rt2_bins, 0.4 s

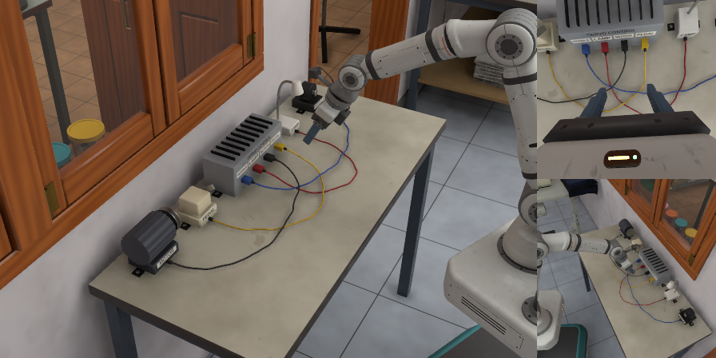R 591 251 930, 41 18 -89, 39 -92 0, 70. Camera -548 1255 1925, 64 -48 -60, -60 -80 -1

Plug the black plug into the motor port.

1 128 128 128 128 128 128 93
